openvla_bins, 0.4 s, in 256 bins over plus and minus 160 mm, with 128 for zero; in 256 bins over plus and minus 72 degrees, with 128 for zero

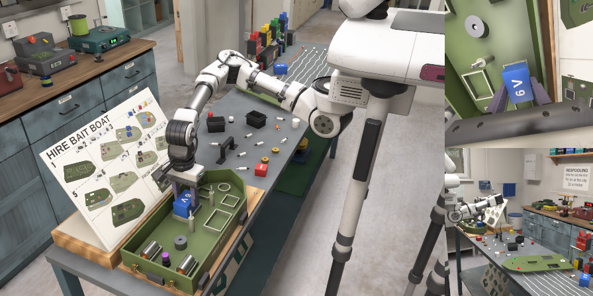R -106 148 1085, 2 84 54, -89 -23 39, 47. Base. Camera 790, -2 -84 -55

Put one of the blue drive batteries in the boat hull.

128 135 133 129 128 129 143 128 128 128
